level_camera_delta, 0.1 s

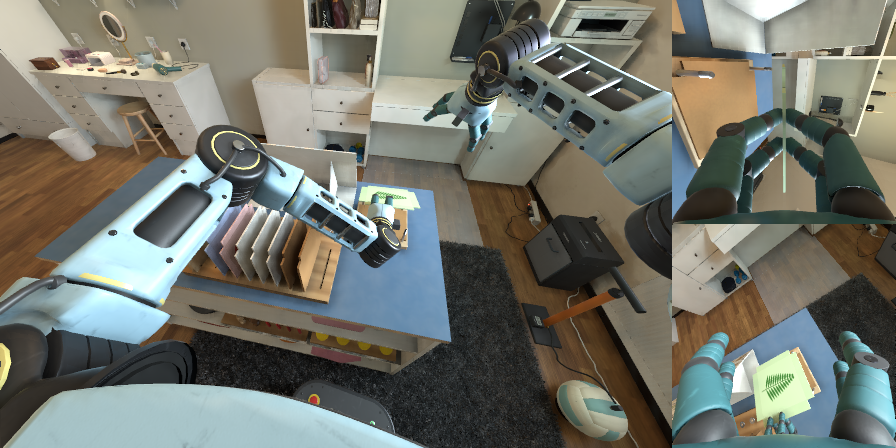R 292 268 542, 14 79 60, 76 30 -58, 112, tips 19 -66 131, 19 66 131, -19 66 131, -19 -66 131. L 128 463 461, 18 38 91, 7 -93 37, 0, tips 19 6 130, 19 -6 130, -19 -6 131, -19 6 130. Base. Head 17 50. Camera 1424, 0 76 64, 100 0 0

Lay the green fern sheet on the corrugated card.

R500500500500500500500t500500500i500500500m500500500r500500500 L499502500500500501500t500474483i500538467m500539467r500462468 B500500500
